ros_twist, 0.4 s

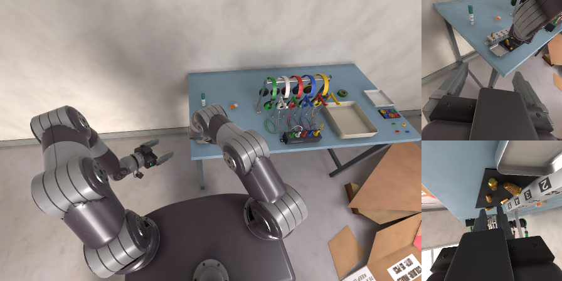R 526 -178 49, 23 -71 -67, 95 30 2, 22. L 444 138 148, 56 -69 -45, -79 -62 -3, 94. Camera 12 -11 844, 53 -10 -84, -18 -98 0

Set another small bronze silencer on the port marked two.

right_twist: {linear: {x: -0.005, y: -0.002, z: -0.042}, angular: {x: 0.02, y: 0.00, z: -0.02}}
right_gripper: {position: 0.022}
left_twist: {linear: {x: 0.000, y: 0.000, z: 0.000}, angular: {x: 0.00, y: 0.00, z: 0.00}}
left_gripper: {position: 0.094}
